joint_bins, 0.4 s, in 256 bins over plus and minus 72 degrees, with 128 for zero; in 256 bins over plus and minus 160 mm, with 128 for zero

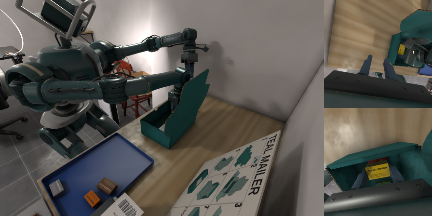R joints 95 -8 -99 49 -80 86 -13, 538 68 47, 0 0 -100, 93 -36 0, 55. L joints 99 48 -80 80 -78 90 14, 554 244 185, 16 -29 -94, -36 -91 22, 34. Torso joints 257. Base. Camera 632 -559 512, -23 79 -56, 96 29 1

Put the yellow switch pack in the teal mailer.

125 128 127 128 127 126 128 104 128 128 128 128 128 128 128 78 128 128 128 128
